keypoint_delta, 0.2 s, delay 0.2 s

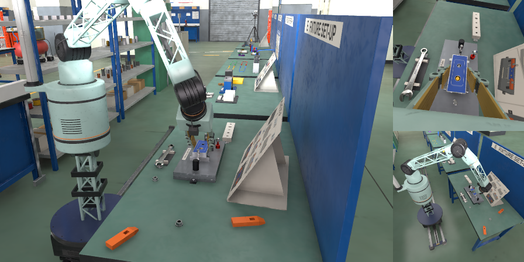R 19 504 1202, 12 79 61, 98 0 -20, 55. Base. Camera 586, 0 35 94, 100 0 0

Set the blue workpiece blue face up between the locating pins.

R500501500485500503515500497
